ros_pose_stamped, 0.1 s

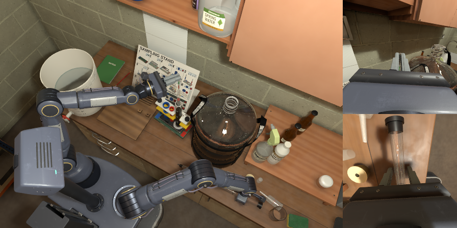R 397 -626 16, 0 -9 -100, -100 -5 0, 42. L 587 -120 520, 81 -58 0, -58 -81 0, 5. Base. Camera 8 -456 1448, 39 25 -89, 51 -86 -2
right_pose: {position: {x: 0.3965, y: -0.6255, z: 0.0157}, orientation: {x: 0.723, y: -0.690, z: 0.032, w: 0.032}}
right_gripper: {position: 0.0415}
left_pose: {position: {x: 0.5874, y: -0.1198, z: 0.5202}, orientation: {x: 0.675, y: -0.217, z: 0.672, w: 0.213}}
left_gripper: {position: 0.0049}
base: {forward: 0.0000, left: 0.0000, turn_left: 0.000}

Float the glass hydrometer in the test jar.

right_pose: {position: {x: 0.3961, y: -0.6248, z: 0.0343}, orientation: {x: 0.723, y: -0.690, z: 0.032, w: 0.032}}
left_pose: {position: {x: 0.5875, y: -0.1196, z: 0.5132}, orientation: {x: 0.675, y: -0.217, z: 0.673, w: 0.213}}
left_gripper: {position: 0.0053}
